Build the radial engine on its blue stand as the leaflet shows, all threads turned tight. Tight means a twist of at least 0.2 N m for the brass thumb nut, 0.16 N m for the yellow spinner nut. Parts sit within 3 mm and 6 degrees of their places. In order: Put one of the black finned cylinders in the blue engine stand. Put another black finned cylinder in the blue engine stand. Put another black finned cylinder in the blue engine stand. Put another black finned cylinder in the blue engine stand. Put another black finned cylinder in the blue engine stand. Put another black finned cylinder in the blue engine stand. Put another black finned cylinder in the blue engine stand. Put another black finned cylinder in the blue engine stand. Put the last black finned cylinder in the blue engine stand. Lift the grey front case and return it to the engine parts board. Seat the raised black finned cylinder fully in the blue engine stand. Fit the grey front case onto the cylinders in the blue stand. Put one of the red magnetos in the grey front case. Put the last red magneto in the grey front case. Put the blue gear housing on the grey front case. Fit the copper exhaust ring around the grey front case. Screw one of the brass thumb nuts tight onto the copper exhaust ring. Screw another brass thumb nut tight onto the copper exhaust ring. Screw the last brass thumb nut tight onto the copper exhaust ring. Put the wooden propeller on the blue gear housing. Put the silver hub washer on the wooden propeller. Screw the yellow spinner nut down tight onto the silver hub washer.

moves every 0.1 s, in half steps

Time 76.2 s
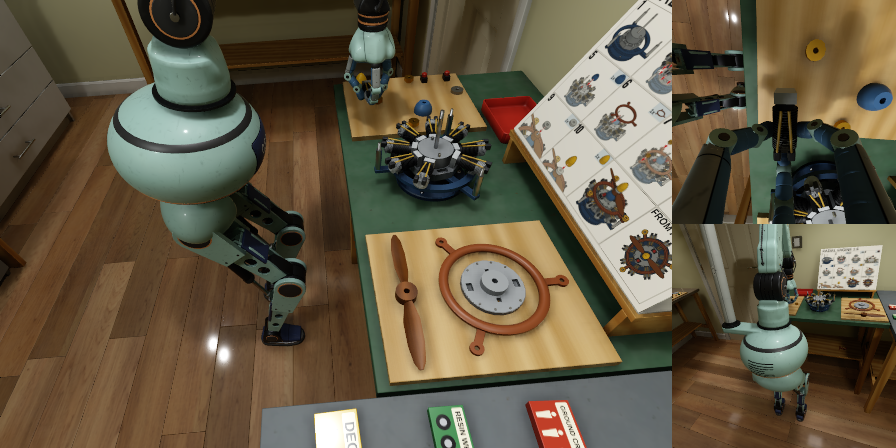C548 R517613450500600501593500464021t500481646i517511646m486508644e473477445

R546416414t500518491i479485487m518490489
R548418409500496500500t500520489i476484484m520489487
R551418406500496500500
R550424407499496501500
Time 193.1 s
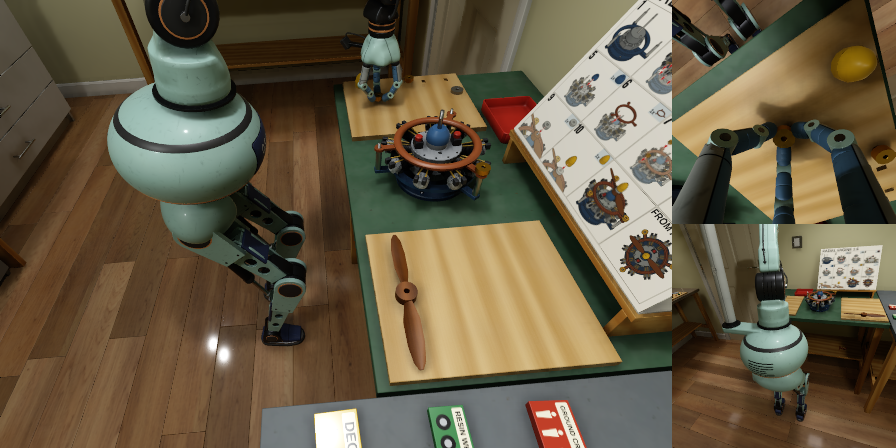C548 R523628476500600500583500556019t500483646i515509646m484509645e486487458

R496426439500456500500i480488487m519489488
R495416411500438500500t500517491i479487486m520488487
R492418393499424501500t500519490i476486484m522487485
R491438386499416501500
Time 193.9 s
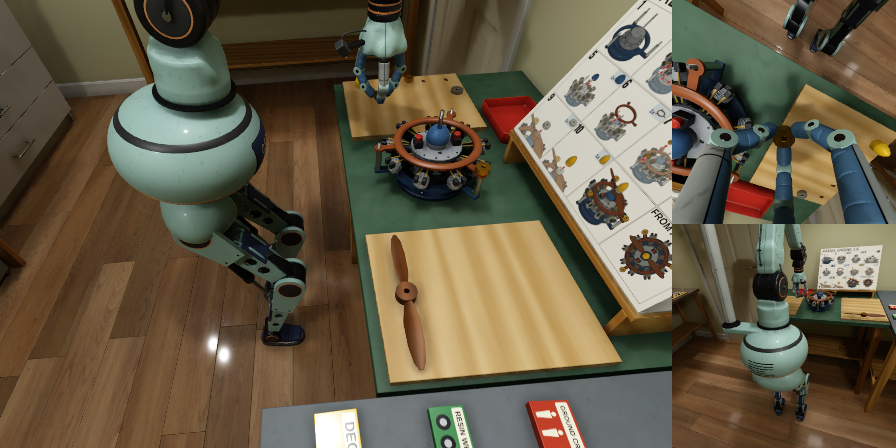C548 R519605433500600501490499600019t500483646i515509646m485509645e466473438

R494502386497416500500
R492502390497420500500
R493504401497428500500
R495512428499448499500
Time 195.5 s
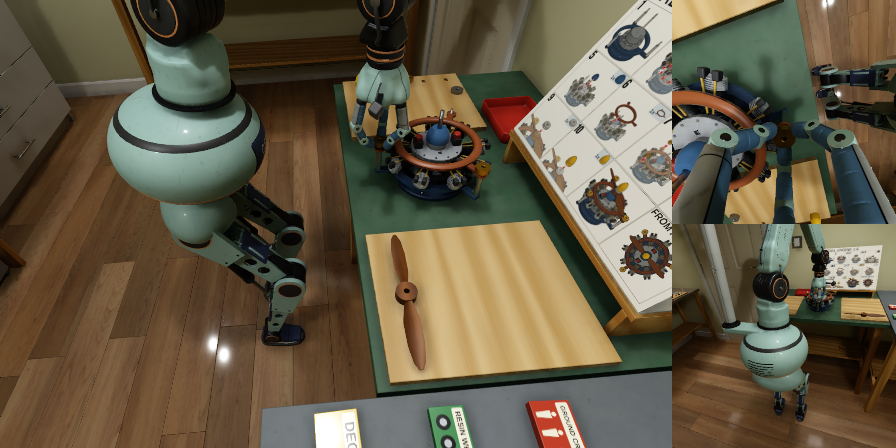C548 R517611404500600500426500567019t500483646i515509646m485509645e472477427

hold
R501502499500546500500t500522487i472483479m525484482
R501502499500592500500t500527483i467481472m531481476
R501502499499608501500t500528482i466480471m531480474
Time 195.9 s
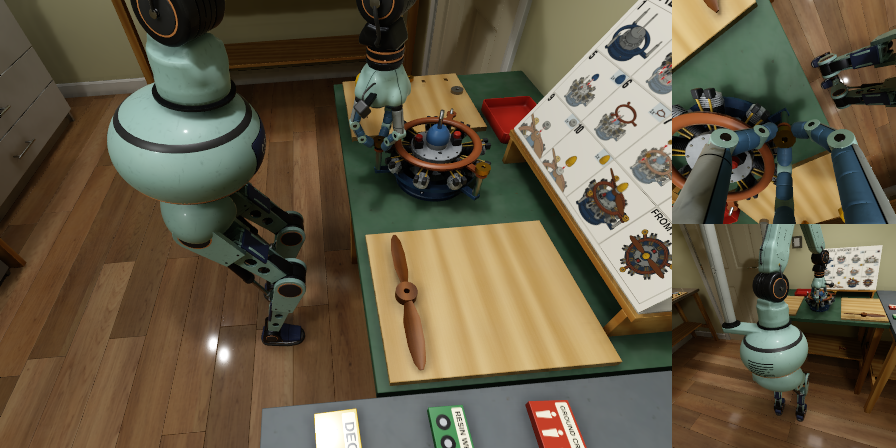C548 R517611403500600500453501588018t500484645i515509645m485510645e472477427

R501502499499610501500t500528482i465480470m532479473
R500502500500610500500i464479469m533479472
R499500499499610499500t500529481i464479468
R499500499500610500500
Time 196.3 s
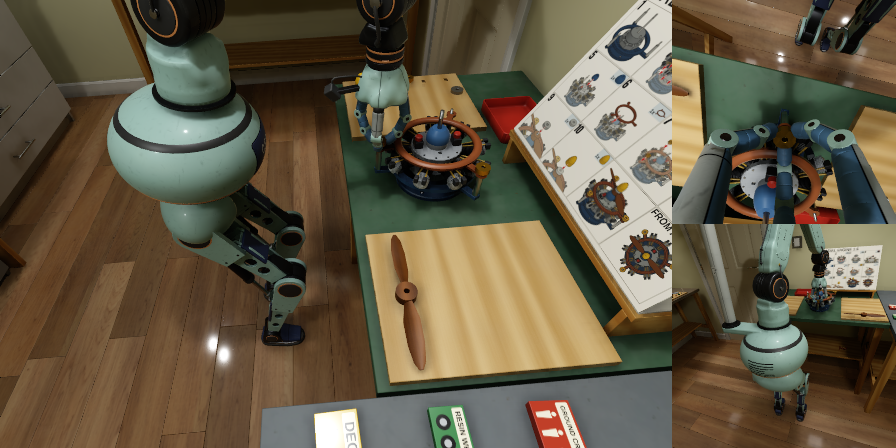C548 R517611403500600500523501597018t500484645i515509645m485509645e472477427

R500502500500610500500
R500502500500612500500
R499500501500610500500
R499502501499610501500
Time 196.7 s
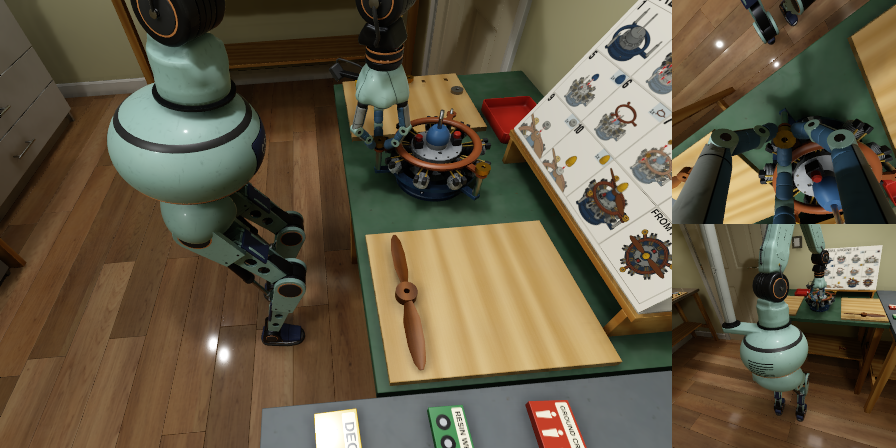C548 R517611404500600500587500549018t500484645i515509645m485509645e472477427

R499502501499610501500
R499500501500610500500
R499502501500610500500i464479468m534478471
R499502501500610500500
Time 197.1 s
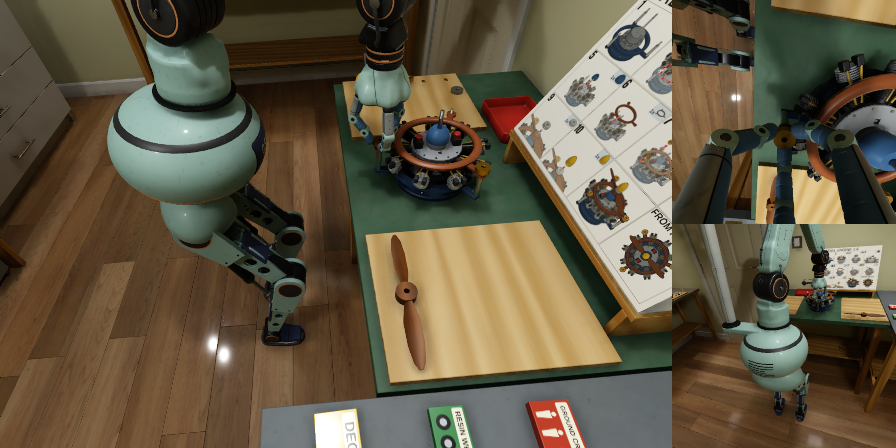C548 R517611404500600500591500458018t500484645i515509645m485509645e472477427

R499500501500610500500
R499502501499610501500
R500502503499610501500
R500502503500610500500
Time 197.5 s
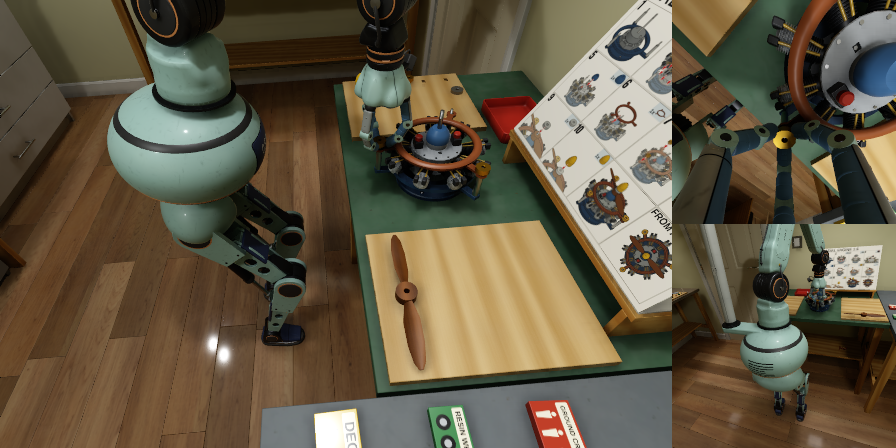C548 R517611404500600500541500409018t500484645i515509645m485509645e472477427

R500502503499612499500
R501502501499610501500
R501502501500610500500
R501502501500610500500
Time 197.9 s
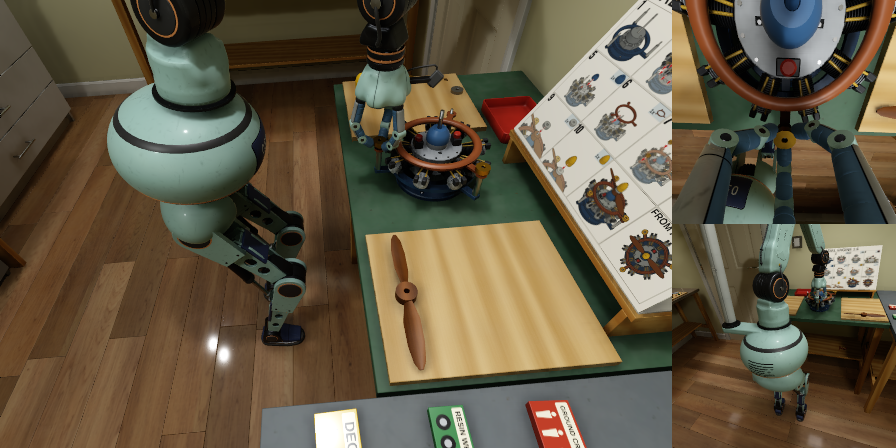C548 R517611404500600500450500413018t500484645i514510645m485509645e473477427

R501502501500610500500
R501502501499610501500
R501502501499610501500
R501502501500610500500
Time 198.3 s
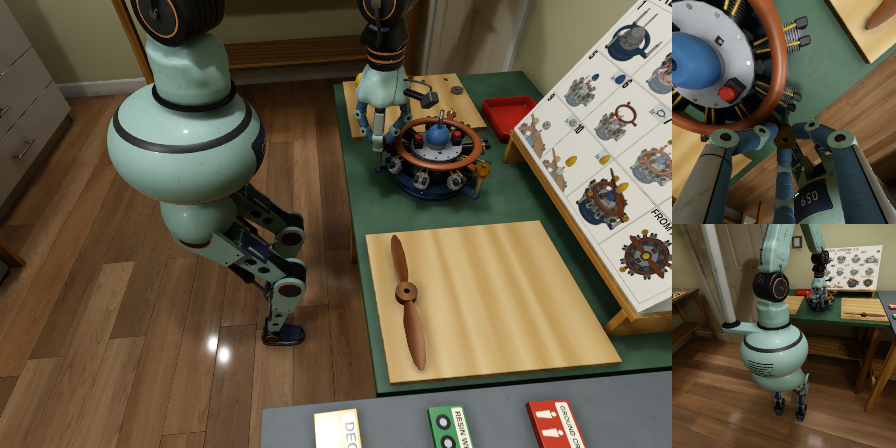C548 R517611404500600500402500478018t500484645i515509645m485509645e473477427

R500502500500602500500t500522487i470482477m528483480
R501500501500564500500t500508496i489493494m510494495
R501498501500516500500t500499500i501501500m499500500
R500496500500456500500t500497500i502502500m497501500
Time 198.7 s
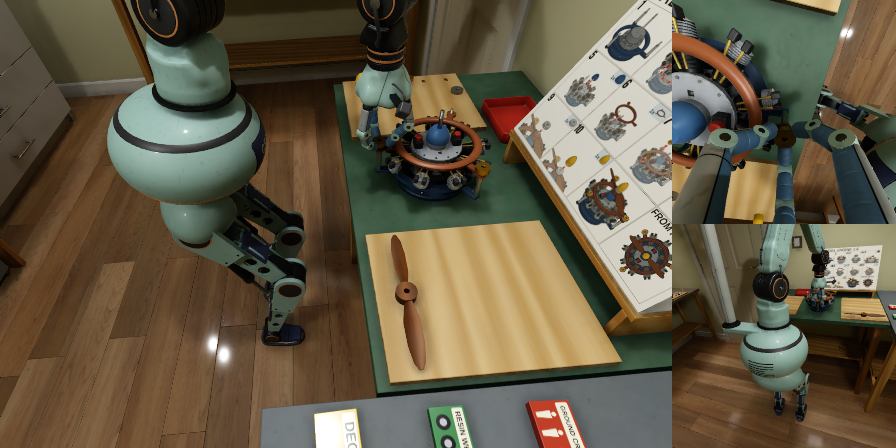C548 R517611404500600500403500525020t500483645i516510646m484510646e472477427

R499496501500406500500t500495500i503502500m496502500
R499496501500386500500t500492500i507503500m494504500
R499498499500384500500t500492501i508503501m494503501
R500500500501382499500t500495501i505502501m496502501
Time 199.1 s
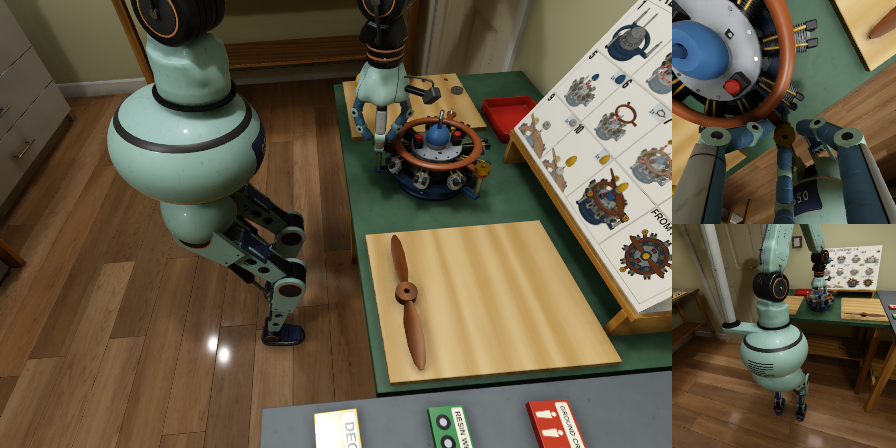C548 R517611404500600499413500450035t500475645i522513646m478513646e472477427

R500500500501382499500t500498501
R500500500500382500500
R500500500500382500500
R500500500501382501500
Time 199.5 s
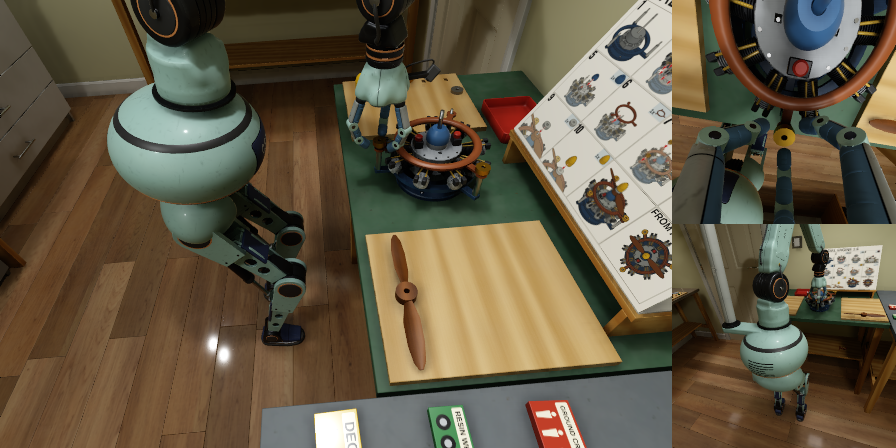C548 R517611404500600500485500401039t500473646i524514647m477514646e472477427

R500500500501384501500
R500500500501382499500
R500500500501384499500
R500500500500384500500
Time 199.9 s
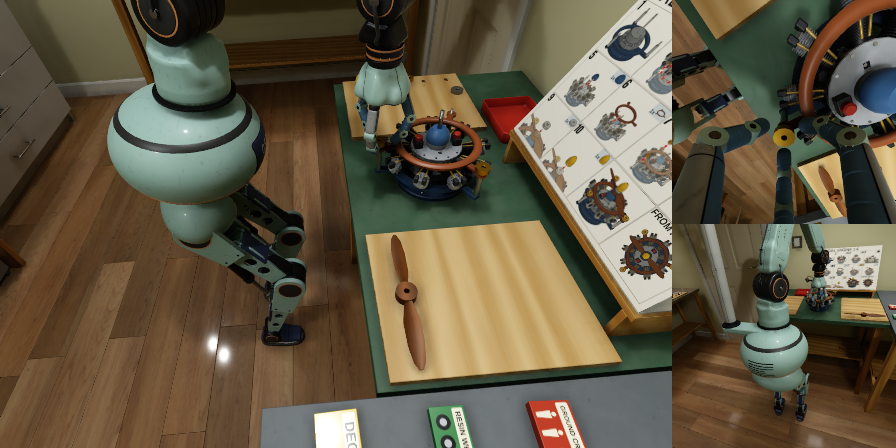C548 R517610404500600500567500426039t500473646i524514647m477514646e472477427

R500502500500382500500
R500500500501382501500
R500500500501384501500
R500500500500384500500
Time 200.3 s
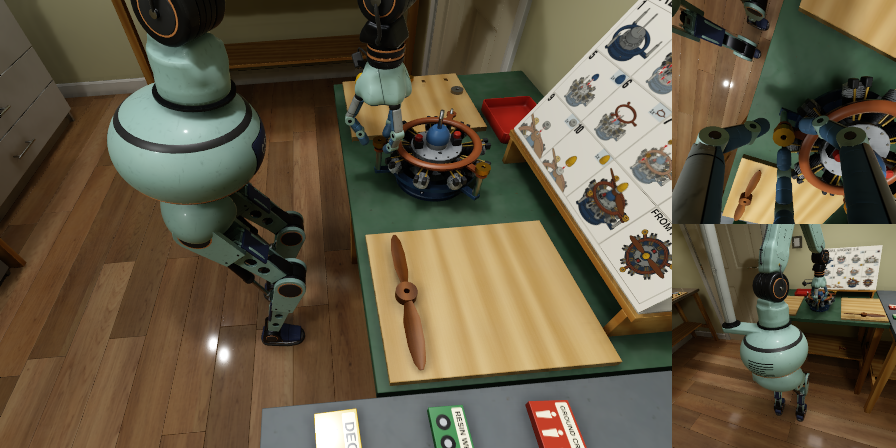C548 R517611404500600500600500494039t500473646i524514647m477514646e472477427

R500500500500382500500
R500500500500384500500
R500500500500382500500
R500500500500382500500
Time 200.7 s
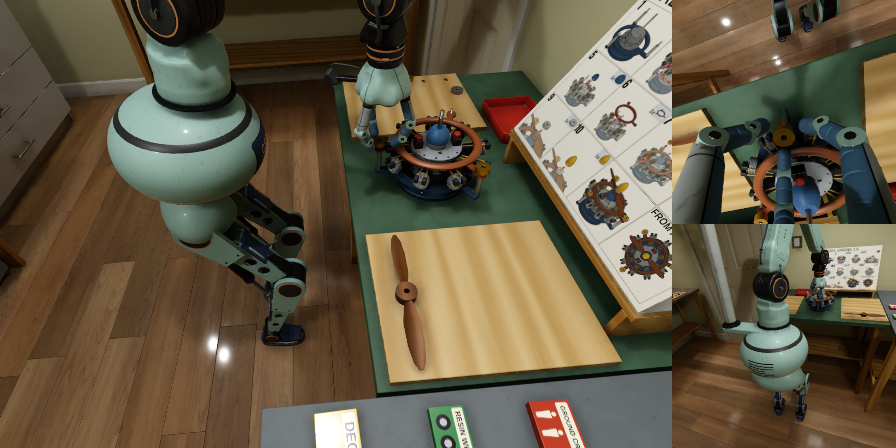C548 R517611404500600499560501580039t500473646i524514647m477514646e472477427

R500500500501382501500
R500502500501382501500
R500502500501382499500t500505500i495497500m505497500
R500502500501384499500t500511500i489494500m510494500
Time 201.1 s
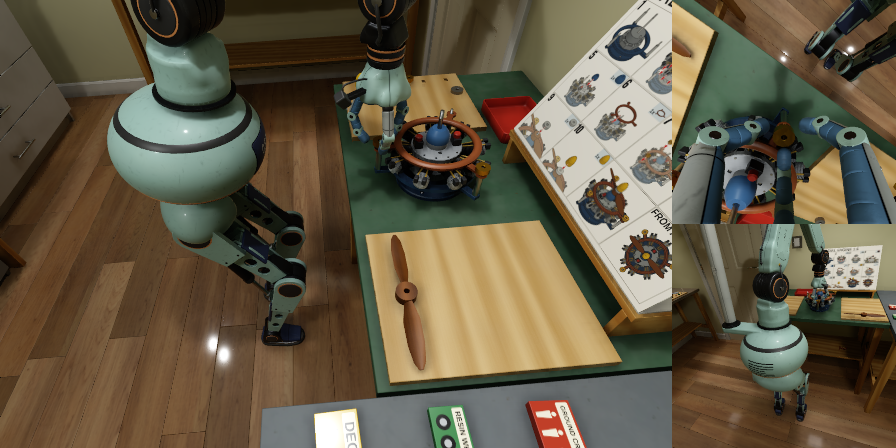C548 R517611404500600499475500597037t500474646i524514647m477513647e472477427

R500500500500392500500t500512500i489494500m510494500
R500500500500432500500t500504499i494496498m506496498
R500500500500474500500t500514493i482489489m518490489
Rt500525484i470481475m531483475
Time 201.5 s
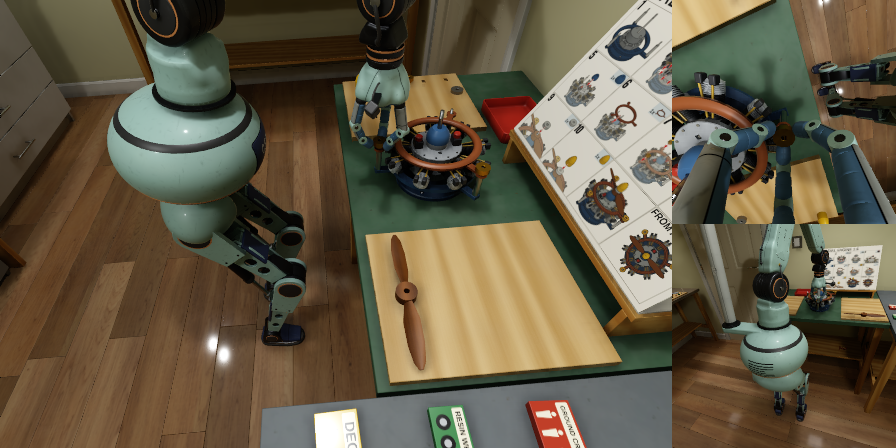C548 R517611404500600499430500572022t500481647i516510647m483509647e472477427

Rt500531479i464478467m537480467
R500498500500510500500
R500498500500550500500i465479469m536480469
R500498500500594500500t500529481
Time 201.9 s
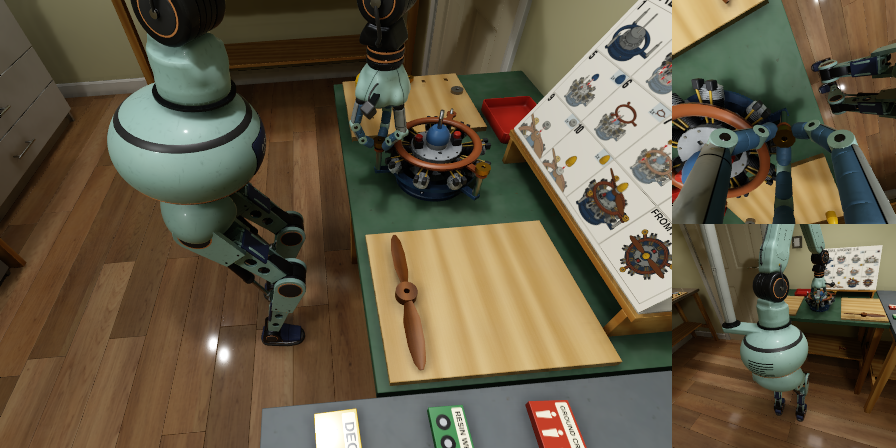C548 R517611404500600499435500576018t500483645i515509645m485508645e472477427

R500498500500612500500
R500498500500616500500
R500498500499618501500
R500498500499618501500
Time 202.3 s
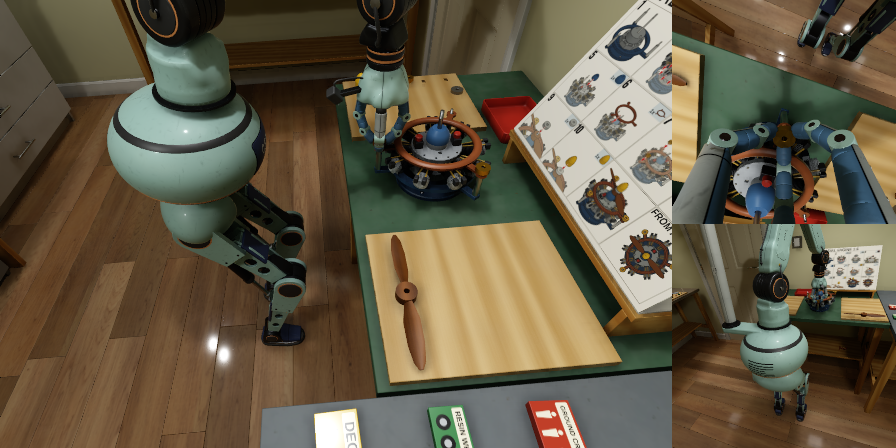C548 R517611404500600500524500597018t500483645i515509645m485508645e473477427

R499498501499618499500
R499498501499618499500
R500498500500618500500
R500498500500618500500
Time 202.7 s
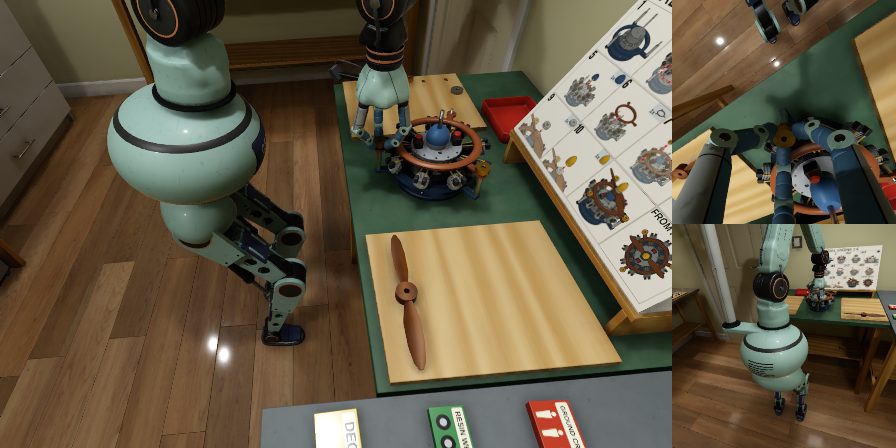C548 R517611404500600500591500542018t500483645i515509645m485508645e472477427

R500498500499616501500
R501498501499618501500
R501498501500618500500
R500498500500616500500
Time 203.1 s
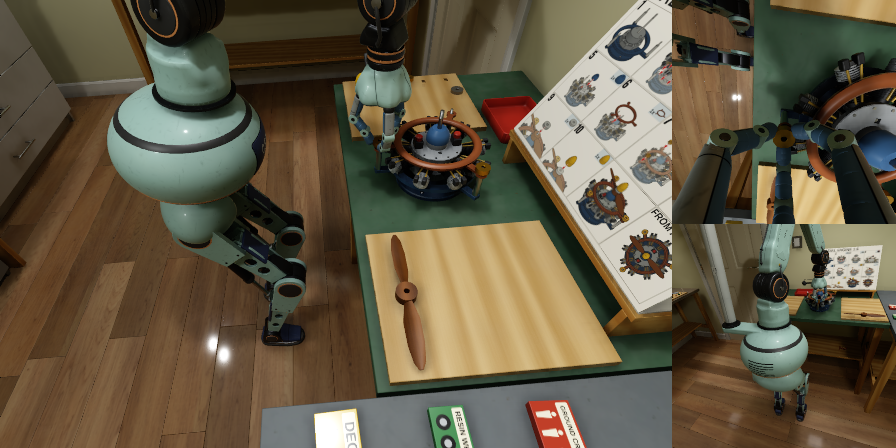C548 R517611404500600500591500458018t500483645i514509645m485508645e473477427

R500498500500620500500i466478469m536481469
R500498500499618499500
R500498500499618499500
R500498500500618500500
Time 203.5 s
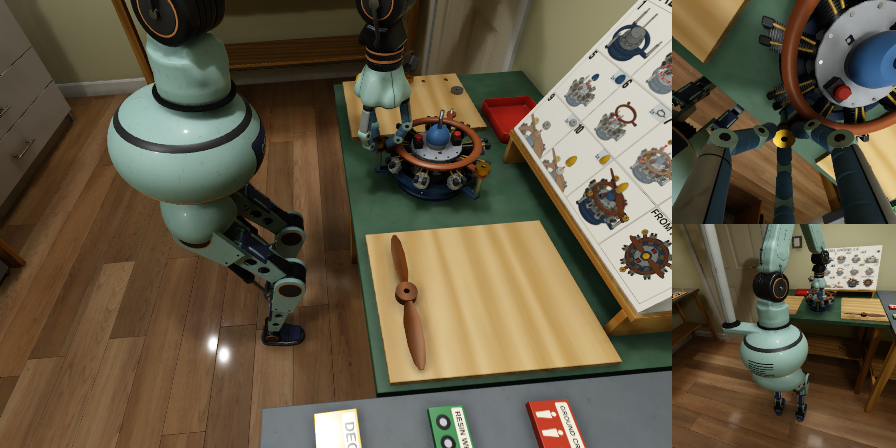C548 R517611404500600500523500403018t500483645i515509645m486509645e472477427

R500498500500616500500
R500498500499616501500
R500498500499618501500
R500498500500618500500
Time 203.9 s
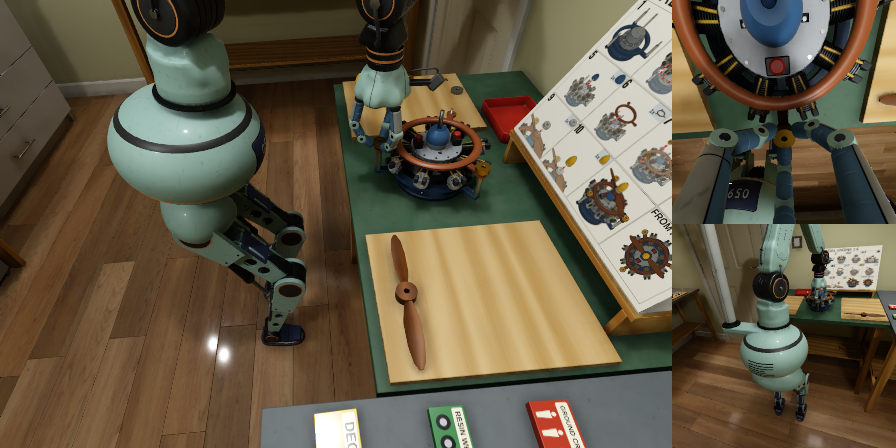C548 R517612404500600500440500420018t500483645i515509645m486509645e473477427

R500498500500618500500
R500498500500618500500
R500498500499618501500
R500498500499610501500t500522487i472483479m528483479
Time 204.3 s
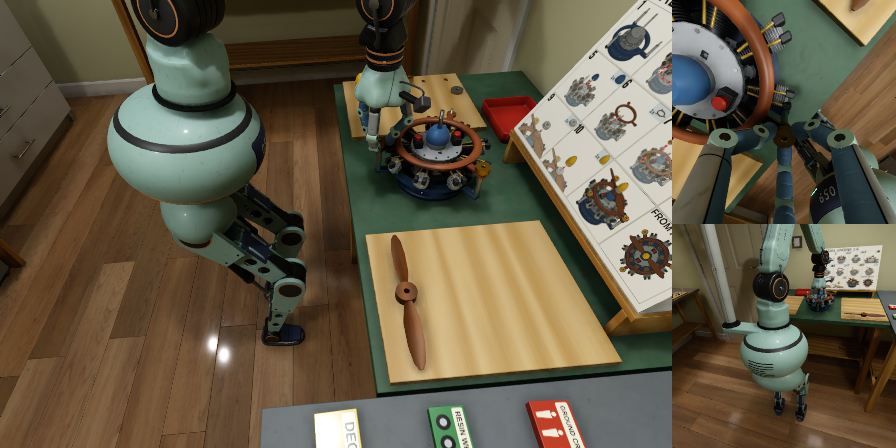C548 R517612404500600500401500486018t500483645i515509645m486509645e473477427

R500496500499566499500t500508496i489493494m511494494
R500494500499516499500t500499500i501500500m499500500
R500492500500456500500t500497500i502501500m498502500
R500492500501406501500t500496500i504502500m496503500
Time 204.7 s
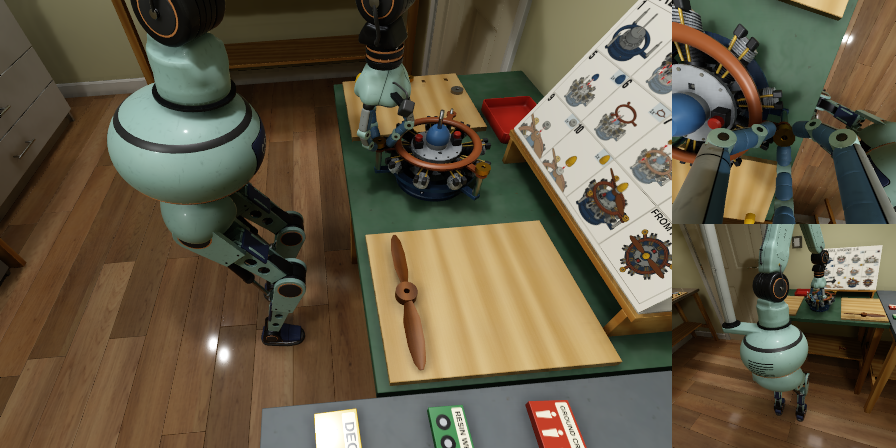C548 R517611404500600499402501520022t500481646i517510646m484509646e472477427

R500496500500386500500t500492500i507503500m493504500
R500500500501384499500t500492501i507504501m493504501
R500500500501382501500t500495501i504503501m495502501
R500500500500382500500
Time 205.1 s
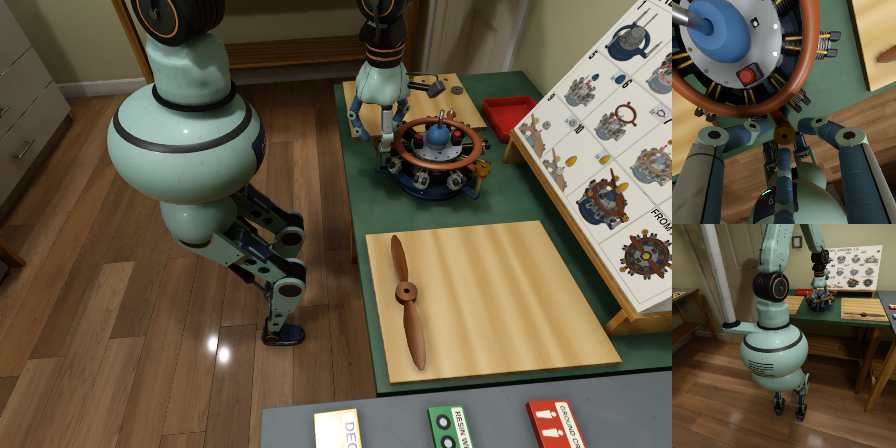C548 R517610404500600500427500431038t500472646i524514647m477514646e472477427

R500500500501382499500
R499500499501380499500
R500500500500382500500
R500500500500382500500
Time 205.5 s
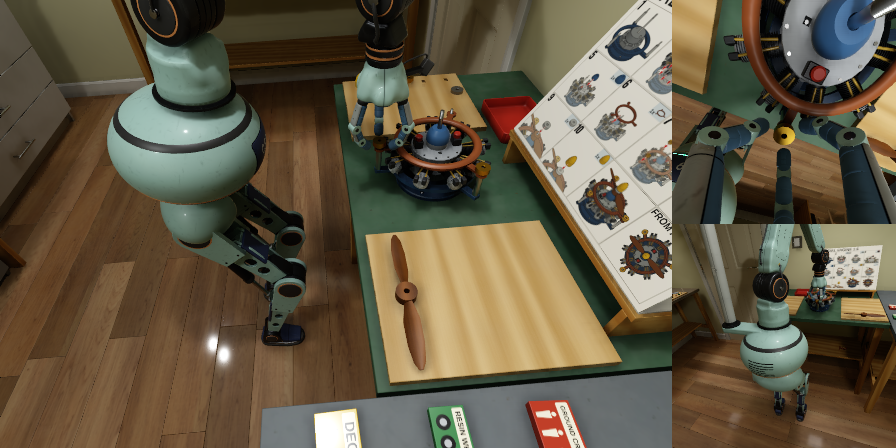C548 R517610404501600500497500400039t500472646i524514647m476513647e471477427

R500500500501384501500
R500500500501384501500
R500500500500382500500
R500500500500382500500
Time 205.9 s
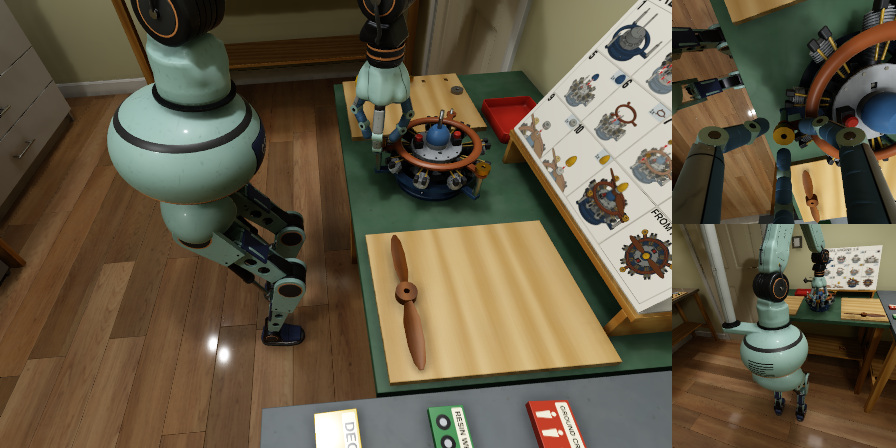C548 R517610404500600500582500443039t500472646i524514647m476513647e472477427

R500500500500382500500
R500500500503382500500
R500500500501384501500
R500500500500384500500
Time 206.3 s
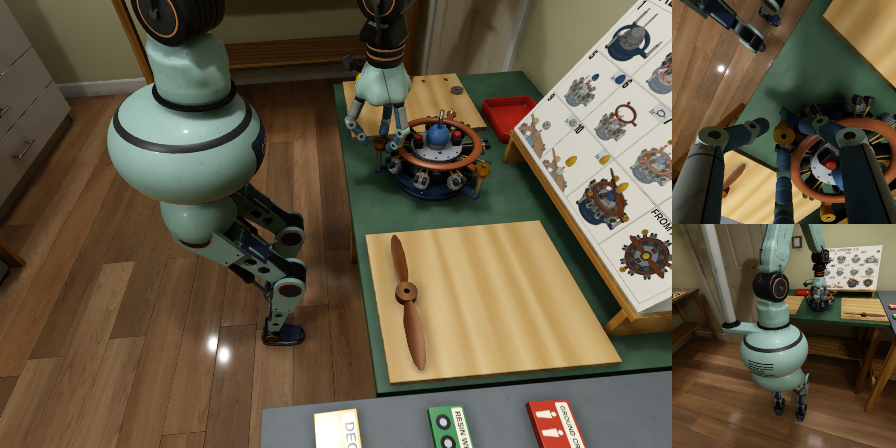C548 R517610404500600500596500528039t500472646i524514647m476513647e472477427

R499500501500384500500
R500500500500384500500
R500500500500384500500
R500500500500382500500
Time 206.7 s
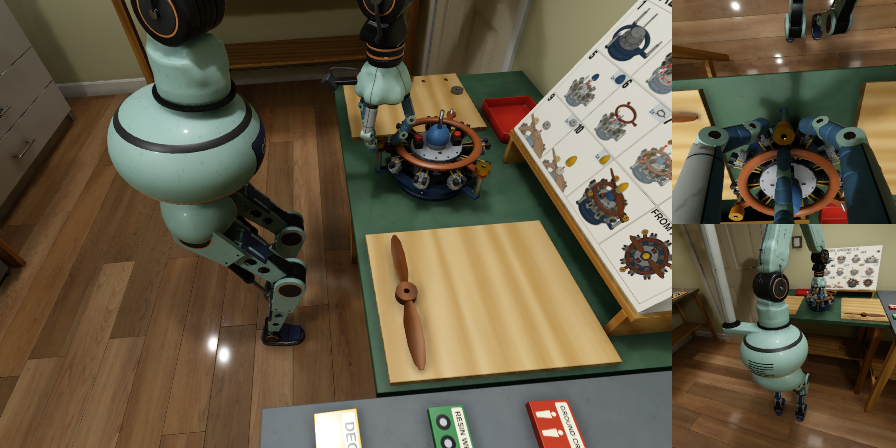C548 R517610404500600499539501592039t500472646i524514647m476513647e472477427

R500502500501382501500
R500504500501382501500t500506500i495496500m505497500
R500504500501382499500t500512500i489493500m510494500
R500502500501390499500t500512500m511494500
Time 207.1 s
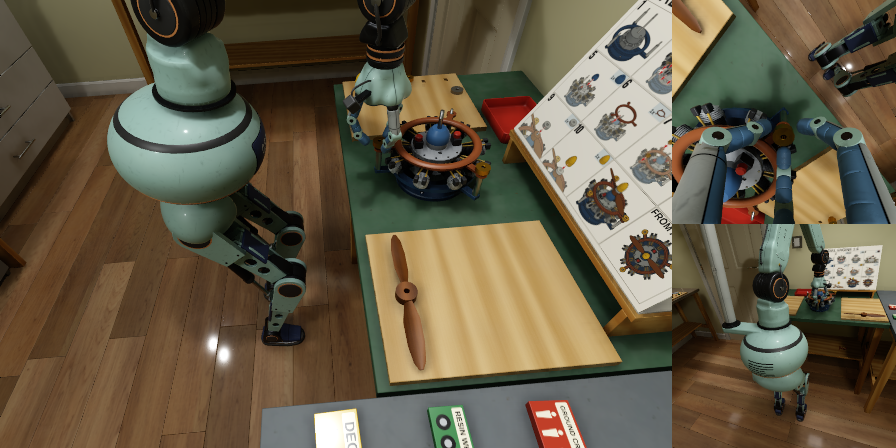C548 R517611404500600499463500593034t500475647i522513647m478512647e472477427

R500500500500434500500t500504498i493496497m506497497
R500500500500478500500t500514492i482489488m518490489
R500502500500496500500t500525484i470482475m530483476
Rt500527483i468480473m532482474
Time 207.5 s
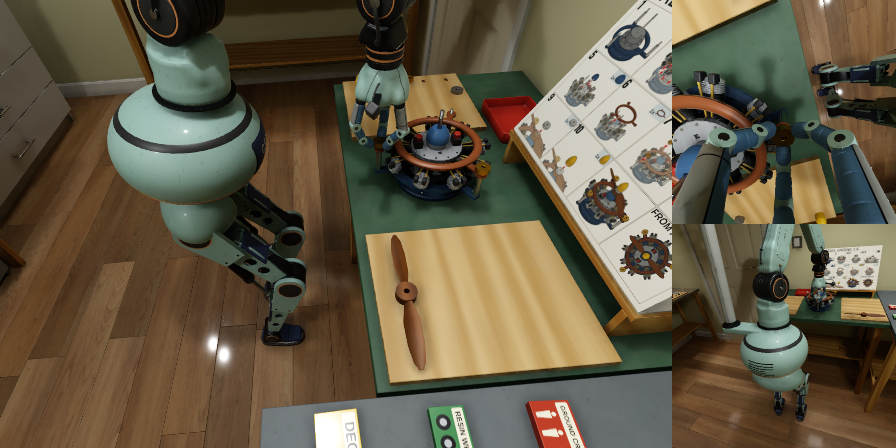C548 R517611404500600499429500570019t500482645i515509645m484508645e472477427

R500498500500508500500t500526484i469481475
R500498500500550500500
R500498500500594500500m531483476
R500498500500614500500t500527484i468480473m533482474
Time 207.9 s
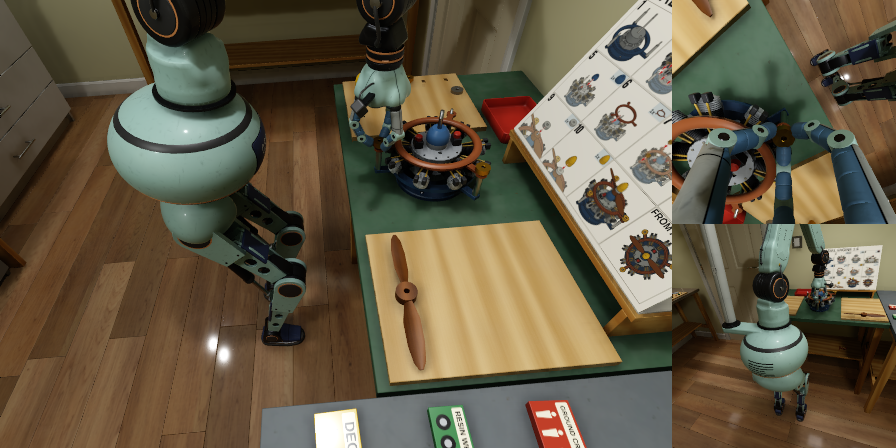C548 R517611404500600500458500591019t500482645i515509645m485508645e472477427

R500498500499618501500t500529481i465478469m535480470
R500498500499618501500
R500498500499618499500
R500498500499618499500
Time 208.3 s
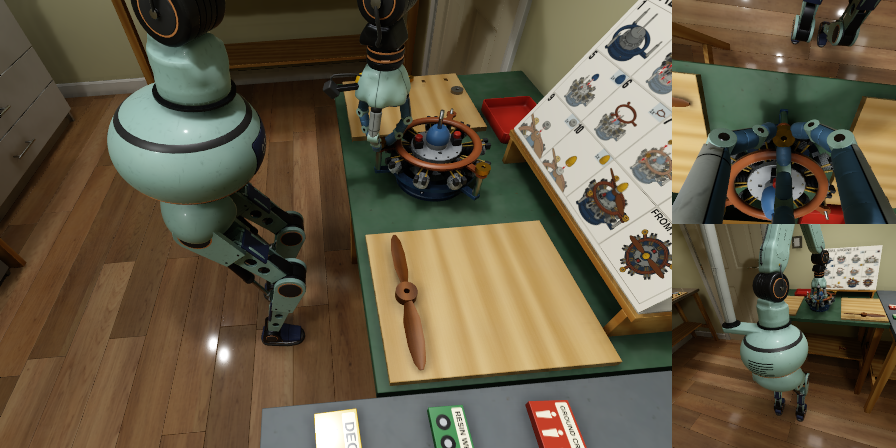C548 R517611404500600499544501590018t500483645i515509645m485508645e472477427

R500498500500618500500
R500498500500618500500
R500498500500620500500
R500498500500618500500
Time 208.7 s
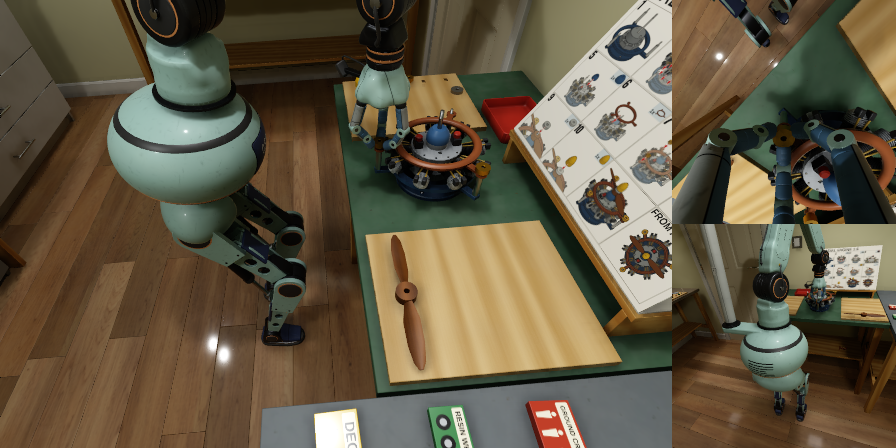C548 R517611404500600500597500522018t500483645i515509645m485508645e472477427

R500498500499618501500
R500498500499618501500
R499498501500618500500
R499498501500618500500
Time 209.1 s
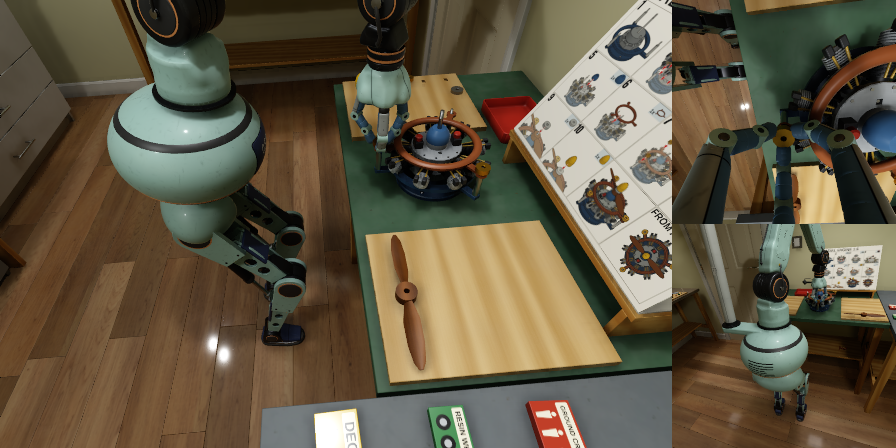C548 R517611404500600500579500439018t500483645i514509645m485508645e473477427

R499498501500618500500
R499498501500618500500
R499498501500618500500
R499498501499616501500
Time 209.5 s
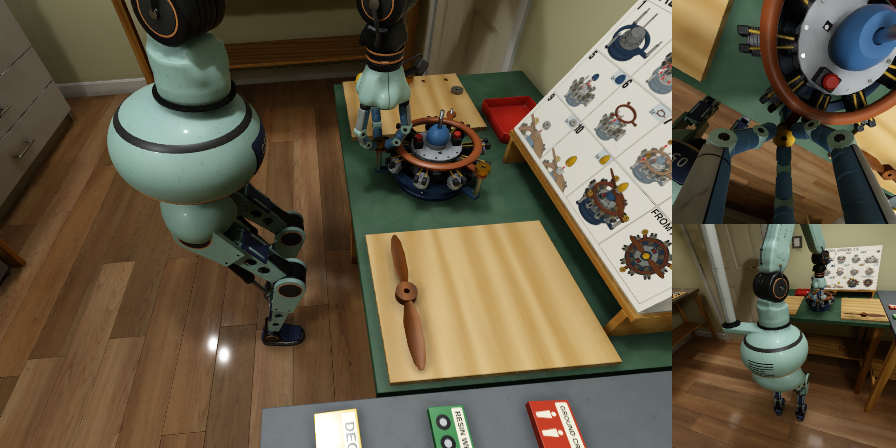C548 R517611404500600500502500400018t500483645i515509645m485508645e472477427

R499498501499618501500
R499498501500616500500
R499498501499616499500
R499498501499616501500
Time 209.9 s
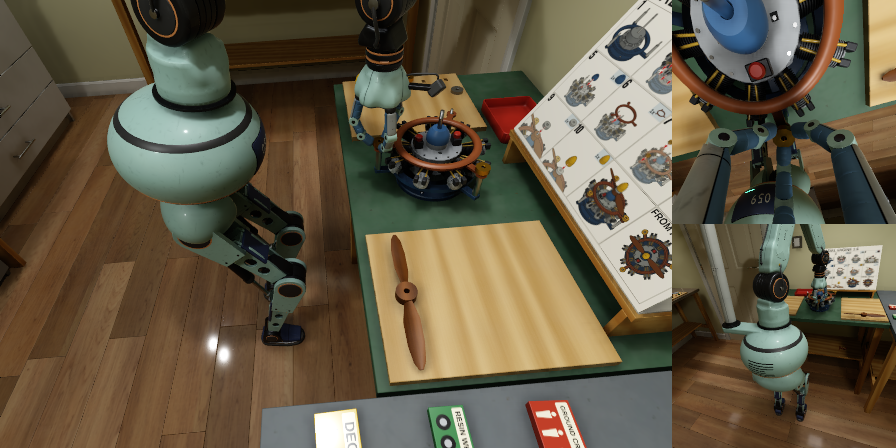C548 R517612404501600500424500435018t500483645i515509645m485508645e472477427

R501498501499618501500
R501498501500616500500
R500498500500608500500t500523487i473482479m528484480
R500496500500570500500t500508497i489493495m510494495
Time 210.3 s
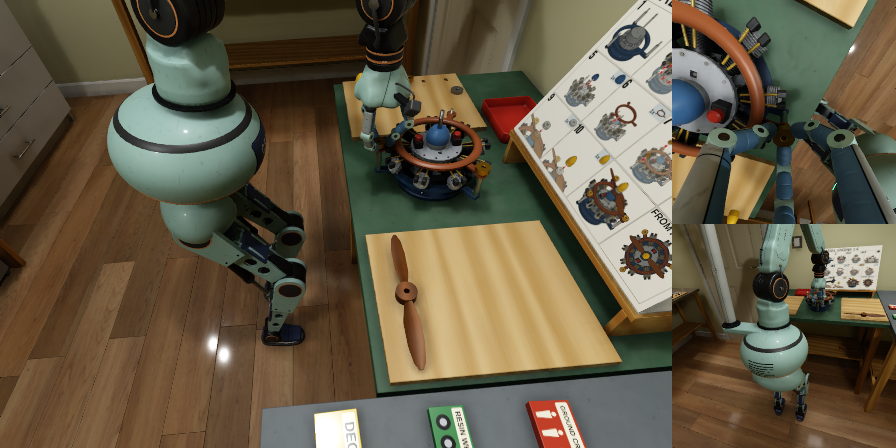C548 R517612404500600500401500516018t500483645i515508645m485508645e473477427

R500494500500516500500t500499500i501500500m499500500
R500494500500454500500t500497500i502501500m497501500
R501494501500406500500t500496499i504502499m496502499
R501496501500386500500t500493500i507504500m494504500
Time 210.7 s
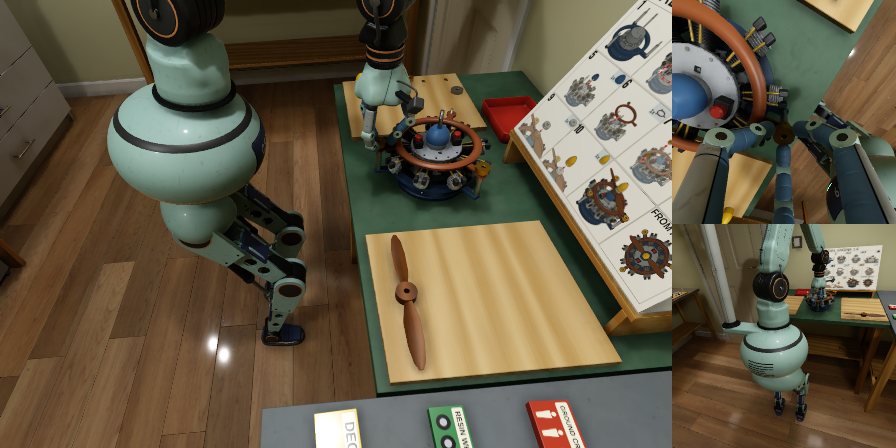C548 R517611404500600500400500491025t500479645i518510646m482510645e472477427

R500498500500382500500t500493501i508504500m494504501
R499500499501382499500t500496502i505503501
R500500500501384499500i502501501
R500500500500384500500
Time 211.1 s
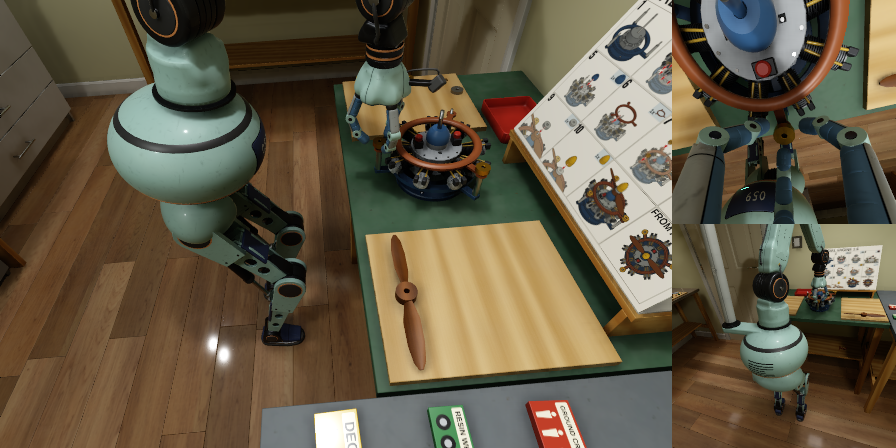C548 R517610404501600500444500417039t500473647i524514646m477513646e471477427

R500500500500382500500
R500500500501384501500
R500500500501382501500t500499500
R500500500501384499500
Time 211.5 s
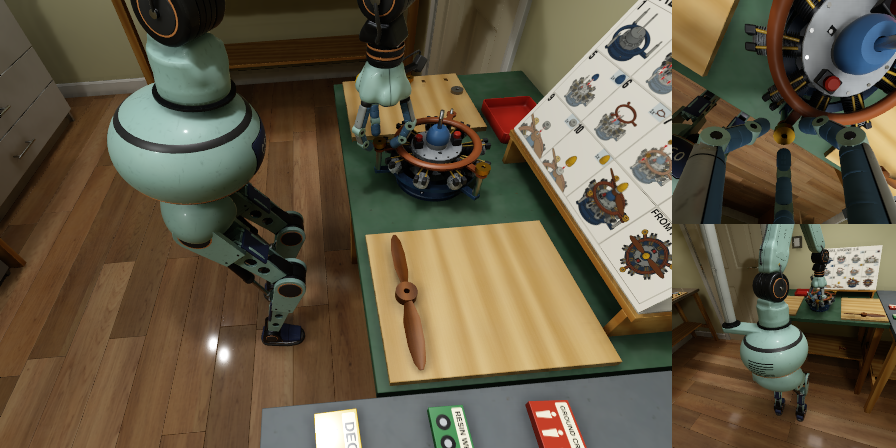C548 R517610404500600500529500404039t500473647i524514647m476513646e472477427

R500500500501382499500
R500500500500382500500
R500500500500384500500
R500500500501384501500
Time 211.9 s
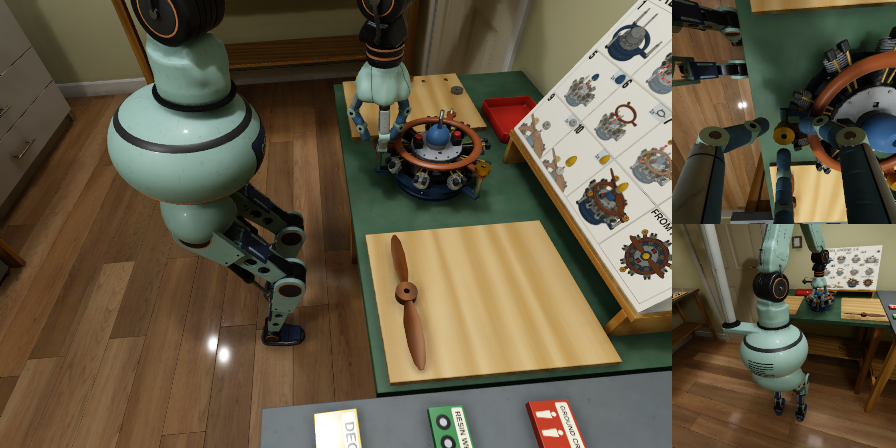C548 R517610404500600500592500461039t500472647i524514647m476513646e472477427

R500500500501382501500
R500500500500382500500
R500500500500384500500
R500500500500382500500
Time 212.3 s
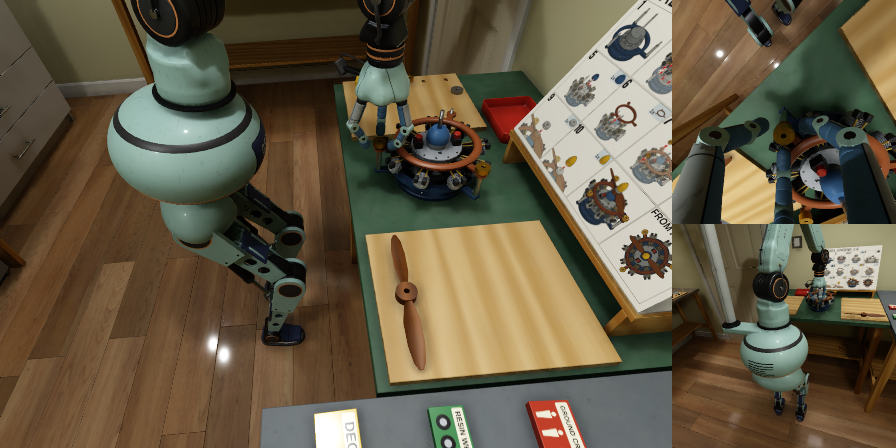C548 R517610404500600500588500547039t500472647i524514647m476513646e472477427

R500500500500382500500
R500500500500382500500
R500500500501382501500
R500502500501382501500
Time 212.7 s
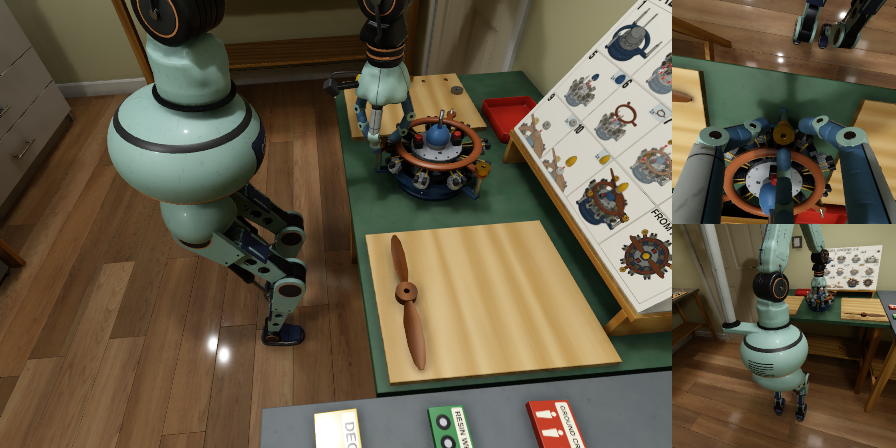C548 R517610404500600499519501598039t500472647i524514647m476513646e472477427

R500504500501382499500t500507500i494497500m504498501
R500504500501384499500t500513500i489494500m510495501
R500504500500392500500i489494500m510494500
R500502500500430500500t500505498i494496497m506496497
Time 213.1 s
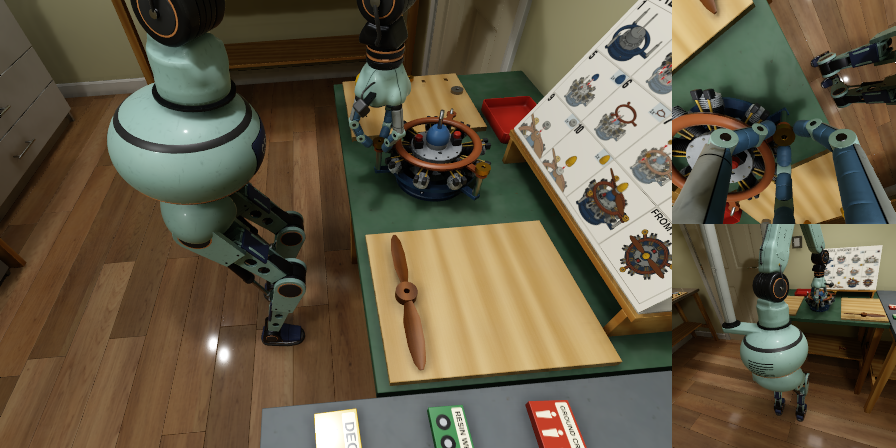C548 R517611404500600499438501578023t500481648i517510647m483510647e472477427

R500502500500474500500t500515492i482489489m517490489
Rt500526484i470481476m530483477
Rt500524486i472483479m528485480
R499498501500510500500t500522487i473483481m527485482
